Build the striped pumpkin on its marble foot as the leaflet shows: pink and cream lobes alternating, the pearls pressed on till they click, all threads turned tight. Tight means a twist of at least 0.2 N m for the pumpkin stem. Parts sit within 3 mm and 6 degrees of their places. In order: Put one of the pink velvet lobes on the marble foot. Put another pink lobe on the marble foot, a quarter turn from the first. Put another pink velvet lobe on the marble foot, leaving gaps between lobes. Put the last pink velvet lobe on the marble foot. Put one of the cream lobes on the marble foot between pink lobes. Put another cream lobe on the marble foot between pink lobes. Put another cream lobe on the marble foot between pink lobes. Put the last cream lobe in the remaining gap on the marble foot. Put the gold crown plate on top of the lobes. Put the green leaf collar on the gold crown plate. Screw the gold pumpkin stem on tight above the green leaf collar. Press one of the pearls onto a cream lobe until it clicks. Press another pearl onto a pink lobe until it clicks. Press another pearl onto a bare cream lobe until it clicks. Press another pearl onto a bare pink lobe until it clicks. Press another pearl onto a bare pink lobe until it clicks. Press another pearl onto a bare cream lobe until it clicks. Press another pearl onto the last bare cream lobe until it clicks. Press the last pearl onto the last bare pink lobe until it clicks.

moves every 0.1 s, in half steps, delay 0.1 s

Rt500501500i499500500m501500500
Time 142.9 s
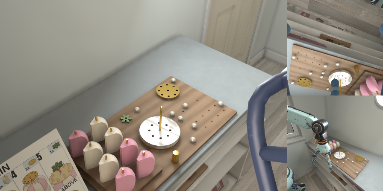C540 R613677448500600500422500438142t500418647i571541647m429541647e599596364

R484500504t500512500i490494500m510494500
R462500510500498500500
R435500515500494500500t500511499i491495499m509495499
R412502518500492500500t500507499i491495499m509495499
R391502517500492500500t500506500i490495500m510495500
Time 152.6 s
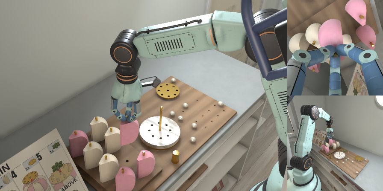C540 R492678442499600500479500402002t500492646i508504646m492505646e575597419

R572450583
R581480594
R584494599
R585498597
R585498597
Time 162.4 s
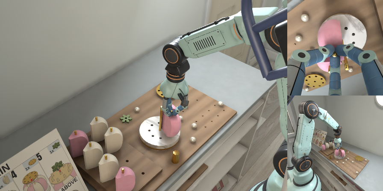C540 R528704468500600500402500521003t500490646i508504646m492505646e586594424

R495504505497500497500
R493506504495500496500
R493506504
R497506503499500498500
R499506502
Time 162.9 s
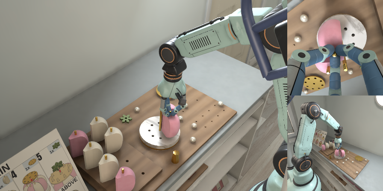C540 R527705469502600497402503521003t500490646i508504646m492505646e584596426

R500504500
R500504500
R500508500
R500510500
R500510500
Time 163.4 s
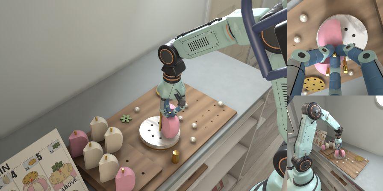C540 R527707469503600497402503521003t500490646i508504646m492505646e583596427

R500510500
hold
R500500500t500511494i489492492m510493493
Rt500512494i488491492m511492493
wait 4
Rt500511494i489492493m510493493
R500498500t500505497i495496497m505497497
R500496500t500499500i501500500m499500500
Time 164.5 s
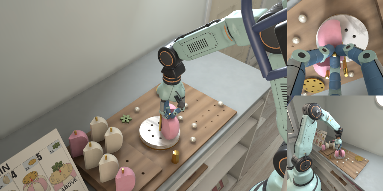C540 R527708469503600497402503521003t500490646i508504646m492504646e582597427

R500494500t500497500i502501500m498501500
R500480500t500496500i504502500m496502500
R497468495t500490500i510506500m491506500
R483470472500496500500t500491500m492505500
R464482446500490500500t500494500i507504500
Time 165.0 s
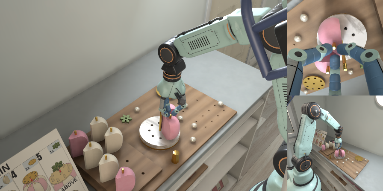C540 R526704469503600497402503521013t500485647i512506646m487507646e584596426

R447492422499482502500
R440496406499476502500
R436498398501472502500
R432500395501470502500
R432500397499470502500
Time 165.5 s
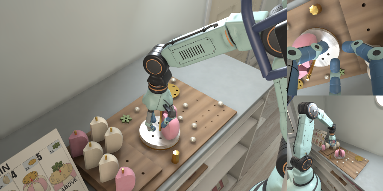C540 R513701447502600499400502503027t500479647i519510646m482511646e581595420

R432498397499470504500
R436500398499470504500
R440500406499474502500
R447502418499480502500
R455506433499486502500
